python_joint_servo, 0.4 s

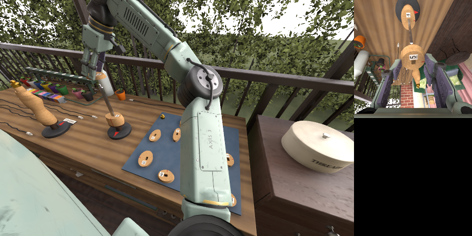R joints -22 115 -65 61 117 -95 -15, 463 560 336, -27 43 -86, -91 -40 9, 50. Torso joints 569. Base. Camera 228 44 506, 64 40 -66, 53 -85 0
arm.servo_j([-0.392, 2.000, -1.142, 1.071, 2.043, -1.655, -0.258])
arm.gripper.move(0.050)
torso.move(0.569)
base.move(0.000, 0.000, 0.000)

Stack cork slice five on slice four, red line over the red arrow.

arm.servo_j([-0.345, 1.933, -1.142, 1.194, 2.007, -1.599, -0.238])
arm.gripper.move(0.044)
